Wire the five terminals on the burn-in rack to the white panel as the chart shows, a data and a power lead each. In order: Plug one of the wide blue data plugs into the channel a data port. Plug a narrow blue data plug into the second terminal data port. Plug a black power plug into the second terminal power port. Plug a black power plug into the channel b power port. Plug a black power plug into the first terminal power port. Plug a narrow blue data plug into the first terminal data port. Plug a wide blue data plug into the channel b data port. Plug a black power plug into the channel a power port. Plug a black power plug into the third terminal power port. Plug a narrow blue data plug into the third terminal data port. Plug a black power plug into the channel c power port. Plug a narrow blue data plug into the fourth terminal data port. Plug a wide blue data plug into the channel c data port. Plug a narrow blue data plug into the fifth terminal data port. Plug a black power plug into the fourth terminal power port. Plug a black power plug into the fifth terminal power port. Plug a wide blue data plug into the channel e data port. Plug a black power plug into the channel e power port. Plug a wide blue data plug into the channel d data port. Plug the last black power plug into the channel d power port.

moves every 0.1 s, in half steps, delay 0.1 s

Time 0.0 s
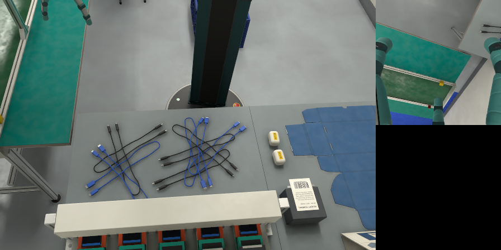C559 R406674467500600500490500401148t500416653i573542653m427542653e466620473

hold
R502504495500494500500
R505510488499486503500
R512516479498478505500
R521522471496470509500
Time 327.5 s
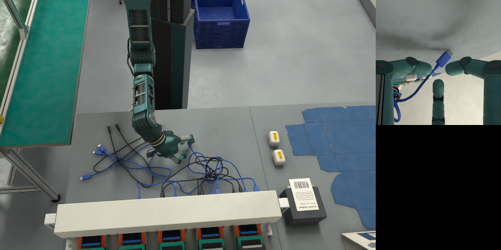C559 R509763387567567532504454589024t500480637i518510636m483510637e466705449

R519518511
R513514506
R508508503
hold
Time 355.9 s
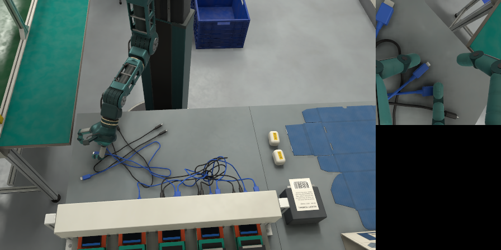C559 R418764384445583492470490595060t500460647i535520647m470517646e466706467

R510510499508500499500t500512490i489494491m506497491
R511506494508498499500i490494494m508495494
R509502491508498499500t500506495i491495497m509495497
R509502491508500499500t500503498i494497499m506497499
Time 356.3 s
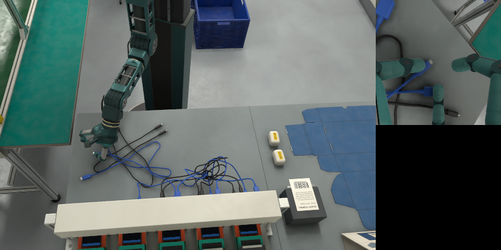C559 R420766384446584495470485594040t500472638i524514638m476514637e465706465

R511502492508500499500t500503499i495497499m505497499
R511502492508498499500t500503500i496497500m504497500
R509504491508498499500t500504500
R510502489506498499500t500506500
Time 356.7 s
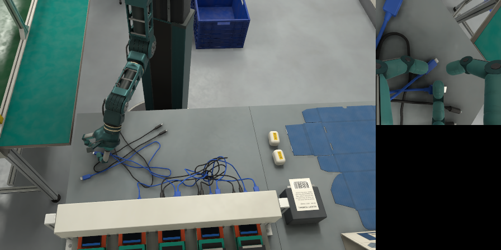C559 R422766382446584500469480593028t500475636i518510637m482510636e464706461

R509502491508498499500t500503499i498499498m502499498
R509504493509500497500t500501500i499500500m501500500
R509504491507500497500i498499499m501499499
R507512495504498499500t500503499i495497498m505497498
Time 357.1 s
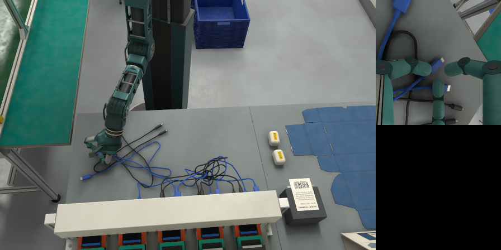C559 R424767380447585505468475591023t500479636i516509636m484509636e463706457

R502520498t500501500i499500500m501500500
R500520500t500503498i497498498m504498498
R500518502t500501501i503502502m496502503
Rm495503504
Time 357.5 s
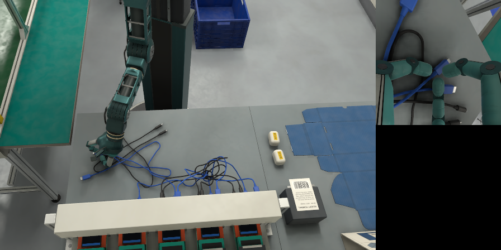C559 R425770380448585506467474591015t500481635i513508635m489507633e463705456

R495512503m492504506
Rt500499501m492505505
Rm491505506
Rt500500502i498499500m495503506
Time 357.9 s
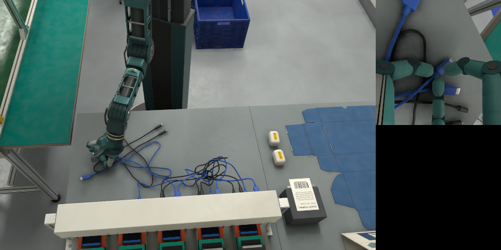C559 R425770379448585506467474591017t500483635i516509637m488507633e463705455

Rt500504501i495497500m500500504
Rt500505501m501499503
Rt500505500i495497500m502499502
R493512505500500502500t500505500i495497500m502499502
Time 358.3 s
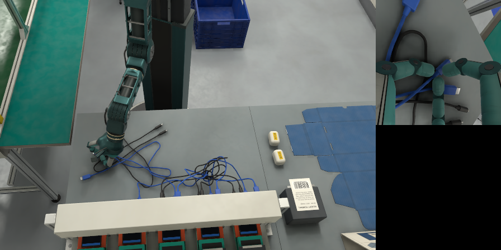C559 R425770379448585506467474591011t500486637i512507637m489506635e463705455

Rt500505500i495497500m502499502
Rt500505500i495497500m502499502
Rt500500499i495497499m498501501
Rt500503498i498499498m501500500
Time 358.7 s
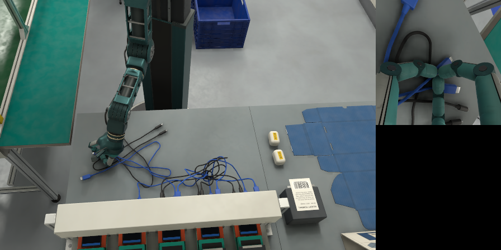C559 R425770380448585506467474591004t500489638i507504637m490506636e463705456

Rt500506496i494496495m505497497
Rt500509494i491495492m508495495
Rt500510493i491495492m510494494
hold
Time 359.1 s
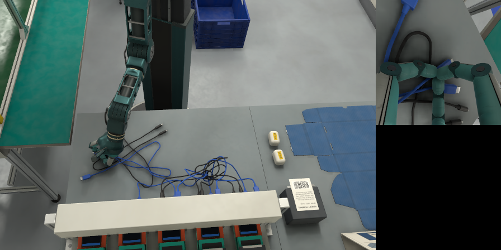C559 R425770380448585506467474591001t500489638i504502635m490506634e463705456

hold
R494504501
R494496501
R494484501
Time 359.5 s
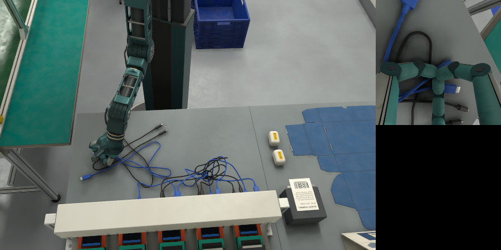C559 R425770380448585506467474591001t500489638i504502635m491505634e463706456

R496470501
R500460500500496502500t500508494i495497496m506497497
R503456496499490504500t500507495i496498497m505497498
R506460489499480506500t500508494i495497496m506497497
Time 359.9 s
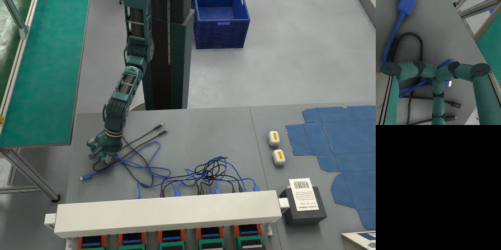C559 R424764380447585505466474590001t500489638i504502635m491505634e463706457

R509466481501470508500
R510476475505464509500t500507495i496498496m505497497
R510482473507462507500t500506496i497498497m504498498
R510484473507464507500t500507495i496498496m505497497
